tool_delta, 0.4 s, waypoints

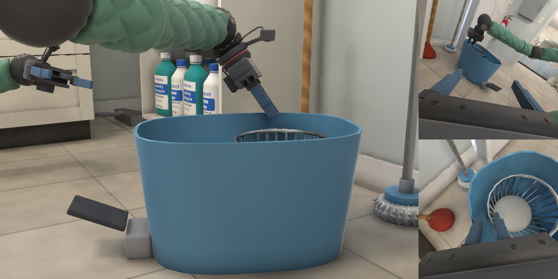R 128 168 977, 56 82 -16, -17 -8 -98, 26. L -351 117 1178, 75 7 -65, -61 -29 -74, 110. Camera 418, 0 23 97, 100 1 0

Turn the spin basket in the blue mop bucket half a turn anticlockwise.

R501502546500500500500 L500500500500500500500
